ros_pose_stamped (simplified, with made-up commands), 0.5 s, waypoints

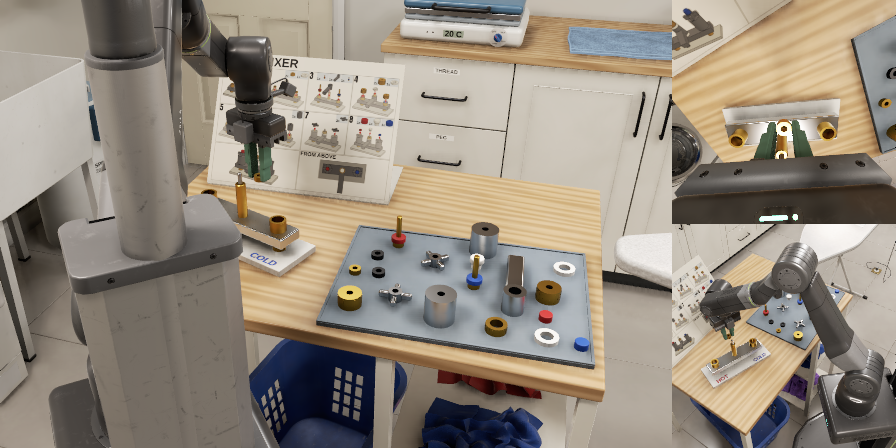R 506 -311 136, 0 0 -100, -88 -48 0, 21. Base. Camera -660 67 737, 78 -36 -51, -42 -91 0
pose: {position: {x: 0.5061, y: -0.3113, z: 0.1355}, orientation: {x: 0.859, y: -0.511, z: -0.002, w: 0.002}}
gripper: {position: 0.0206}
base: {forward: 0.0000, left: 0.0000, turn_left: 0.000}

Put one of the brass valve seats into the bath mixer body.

pose: {position: {x: 0.5704, y: -0.2280, z: 0.1181}, orientation: {x: 0.860, y: -0.511, z: 0.000, w: -0.001}}
gripper: {position: 0.0086}
base: {forward: -0.0001, left: 0.0002, turn_left: 0.000}
